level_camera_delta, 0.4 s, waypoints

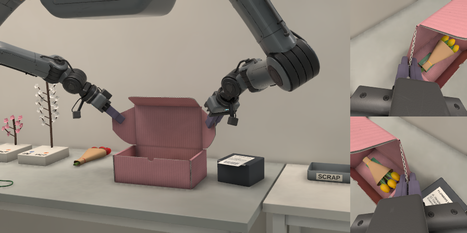R 110 289 1536, -32 69 65, 89 -1 45, 7. L -206 288 1665, 68 69 23, 32 1 -95, 6. Base. Camera 486, -1 17 99, 100 3 0

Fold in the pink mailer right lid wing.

R483501496500535500499 L509501485500465500497
